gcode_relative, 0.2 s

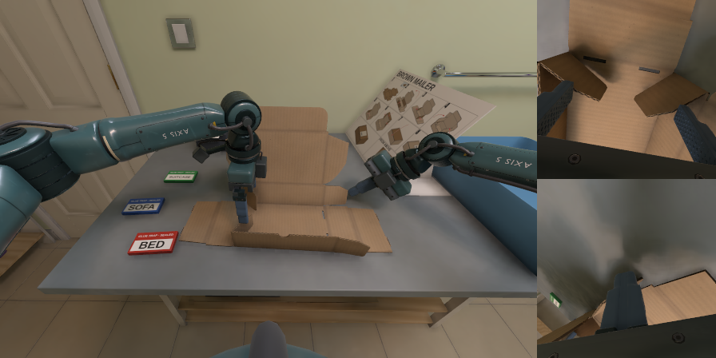R 549 -236 38, 26 58 -77, -55 -57 -61, 0. L 477 48 77, 2 0 -100, 100 -9 2, 108. Base. Head 0 38. Camera 114 -1 416, 79 0 -61, 0 -100 0

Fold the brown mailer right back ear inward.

T1 G91 G1 X-22.1 Y6.1 Z2.1 A-1.3 B-1.6 C3.9 S0.1
T2 G91 G1 X0.0 Y0.0 Z0.0 A0.0 B0.0 C0.0 S108.5
